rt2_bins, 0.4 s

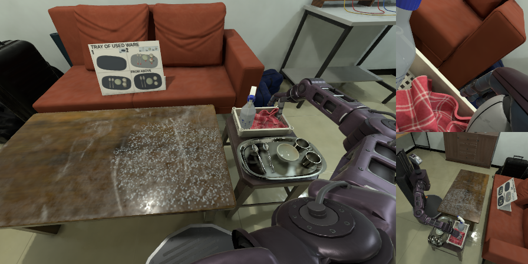R 473 -587 110, 0 0 -100, 96 -27 0, 78, tips 12 -6 104, 17 83 106, 4 85 105, -10 86 102, -23 85 87. Base. Head -24 49. Camera 121 -35 573, 60 -27 -75, -41 -91 0

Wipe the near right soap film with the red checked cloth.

0 130 134 84 128 128 128 23 128 129 128 128 130 128 128 128 128 128 128 128 128 128 128 128 128 128 128 128
